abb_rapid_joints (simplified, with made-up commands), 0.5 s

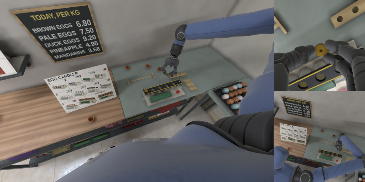R joints 103 60 -123 108 -67 -1 -104, 675 -451 110, 0 0 -100, -49 -87 0, 17, tips 0 -20 176, 15 20 177, -15 20 177. Torso joints 805. Base. Head -14 56. Camera 125 -26 788, 54 -13 -83, -25 -97 0
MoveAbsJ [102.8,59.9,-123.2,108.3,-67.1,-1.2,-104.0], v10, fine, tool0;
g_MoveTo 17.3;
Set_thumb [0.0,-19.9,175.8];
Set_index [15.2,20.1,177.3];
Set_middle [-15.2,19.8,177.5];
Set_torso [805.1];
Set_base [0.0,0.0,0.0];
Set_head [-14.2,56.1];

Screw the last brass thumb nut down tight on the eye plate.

MoveAbsJ [107.9,71.9,-126.4,114.3,-70.1,-3.0,-136.3], v300, fine, tool0;
g_MoveTo 2.7;
Set_thumb [0.0,-10.6,172.6];
Set_index [15.2,13.4,175.3];
Set_middle [-15.2,10.9,174.5];
Set_torso [803.0];
